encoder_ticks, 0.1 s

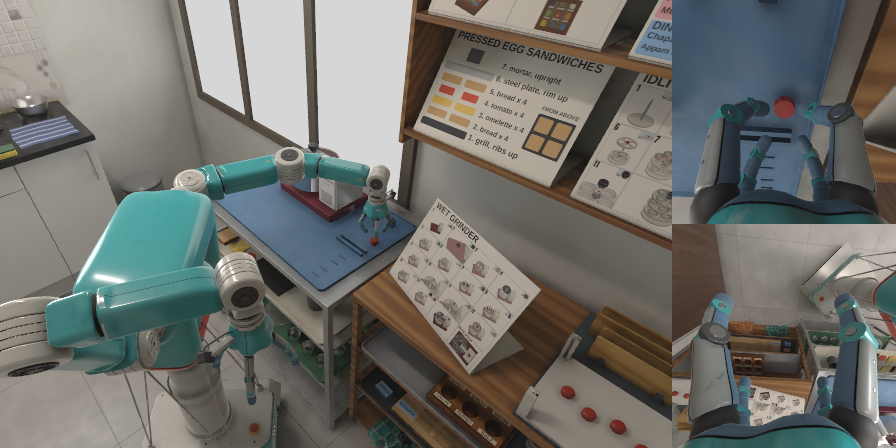R joints 13 147 8 108 -31 87 110, 316 -366 336, 0 0 -100, 0 100 0, 126, tips 0 -73 123, 72 0 123, 0 72 123, -72 0 123. L joints 89 43 -82 44 -82 85 17, 633 323 73, 1 0 -100, 100 -2 1, 47, tips 0 30 123, 30 0 123, 0 -30 123, -30 0 123. Torso joints 358. Base. Camera 443 -835 1035, 4 78 -63, 100 -5 0
2190,3719,2134,3279,1696,3038,3294,126,0,-73,123,72,0,123,0,72,123,-72,0,123,3055,2539,1118,2546,1121,3020,2237,47,0,30,123,30,0,123,0,-30,123,-30,0,123,358,0,0,2048

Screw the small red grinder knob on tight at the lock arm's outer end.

2190,3719,2134,3279,1696,3038,3294,126,0,-73,123,72,0,123,0,72,123,-72,0,123,3049,2536,1117,2547,1118,3009,2244,47,0,29,122,30,0,124,0,-30,123,-31,0,122,358,0,0,2048
